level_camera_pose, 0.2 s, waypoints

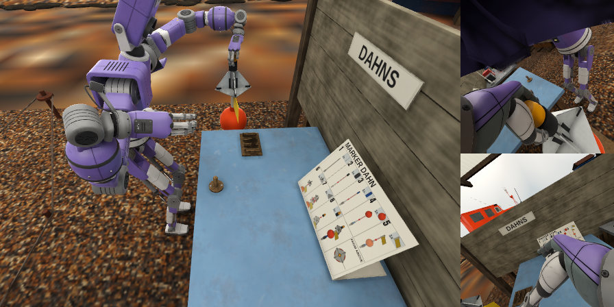R -164 368 520, 24 47 85, 96 0 -27, 96, tips 15 -12 123, 21 106 124, 4 106 125, -13 107 122. L 9 544 1286, 1 100 -1, 28 1 96, 43, tips 15 -17 124, 24 -75 126, 6 -74 125, -11 -43 56. Base. Camera 1658, -1 71 71, 100 2 0
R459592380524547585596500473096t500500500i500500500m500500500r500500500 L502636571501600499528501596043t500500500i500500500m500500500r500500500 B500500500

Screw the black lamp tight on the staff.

L502636571500600500570500572028t500483497i499510498m500507499
